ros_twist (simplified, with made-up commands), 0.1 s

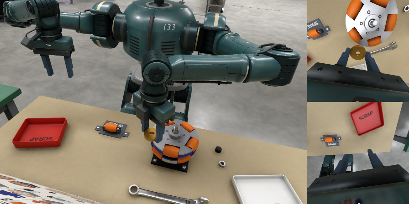R 327 -262 1019, 0 -1 -100, 17 -99 1, 58. L 442 90 950, -1 0 -100, 53 85 0, 46. Base. Camera 837 174 1369, -78 -17 -61, -25 97 5

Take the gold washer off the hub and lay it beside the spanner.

right_twist: {linear: {x: 0.000, y: 0.000, z: 0.000}, angular: {x: 0.00, y: 0.00, z: 0.00}}
right_gripper: {position: 0.058}
left_twist: {linear: {x: 0.118, y: -0.121, z: -0.139}, angular: {x: -0.02, y: 0.04, z: -0.53}}
left_gripper: {position: 0.034}
cmd_vel: {linear: {x: 0.000, y: 0.000}, angular: {z: 0.00}}
